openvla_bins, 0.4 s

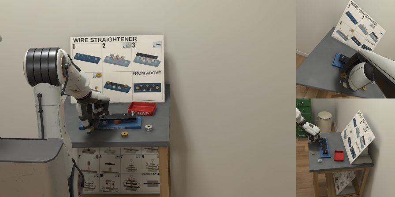R -227 109 1945, 4 89 46, 29 -45 85, 16, tips 21 46 176, 34 82 179, 8 83 178, -14 60 80, -31 59 72. Camera 994, -4 -89 -45

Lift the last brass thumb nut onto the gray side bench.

130 143 125 128 128 128 2 128 128 128 128 128 128 128 128 128 128 128 128 128 128 128
